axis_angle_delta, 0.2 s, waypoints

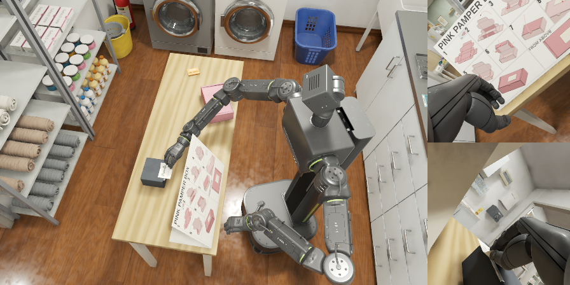R 641 -126 93, 53 45 -72, 46 56 69, 0, tips 13 34 103, 18 42 105, 6 40 104, -10 39 102, -24 40 92. L 421 229 133, 1 0 -100, -94 35 -1, 20, tips 12 -23 105, 17 -55 106, 3 -55 105, -11 -56 103, -23 -58 92. Base. Camera 599 585 1448, -12 -50 -86, -98 21 1

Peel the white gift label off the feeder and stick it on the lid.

right position: 0.1 0.1 0.7; rotation: -0.70 0.68 -0.23 2.2; gripper: 0.0; thumb: 0.4 3.1 -1.9; index: -0.2 -1.9 -1.0; middle: -0.2 -0.7 -0.4; ring: 0.1 -0.5 -0.2; little: 0.0 0.0 0.0
left position: 0.0 0.0 0.0; gripper: 2.0; thumb: 0.0 0.0 0.0; index: 0.0 0.0 0.0; middle: 0.0 -0.1 0.1; ring: 0.0 0.0 0.0; little: 0.0 0.0 0.0
base: 0.0 0.0 0.0
